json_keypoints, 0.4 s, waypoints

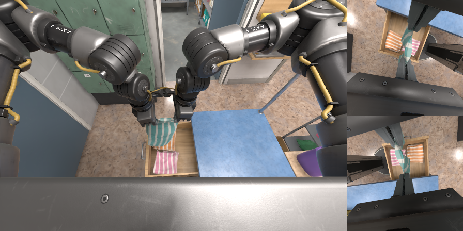R 388 -11 1167, -3 20 -98, 99 13 0, 3. L 376 76 1164, 2 -17 -99, -99 -13 0, 3. Base. Head 0 58. Camera 119 0 1624, 53 0 -85, 0 -100 0
{"right": {"points": [391.3, -34.9, 1284.6, 376.7, -12.9, 1167.0, 399.1, -9.9, 1167.0]}, "left": {"points": [374.0, 95.9, 1282.4, 365.1, 74.4, 1164.1, 387.5, 77.3, 1164.1]}, "base": [0.0, 0.0, 0.000], "head": [-0.001, 1.013]}

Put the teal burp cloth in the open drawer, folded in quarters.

{"right": {"points": [411.9, -11.2, 1198.8, 399.2, 1.0, 1079.5, 422.5, 2.5, 1079.5]}, "left": {"points": [403.6, 117.9, 1179.9, 393.7, 87.9, 1063.5, 416.8, 89.3, 1063.5]}, "base": [0.0, 0.0, 0.001], "head": [0.000, 1.013]}
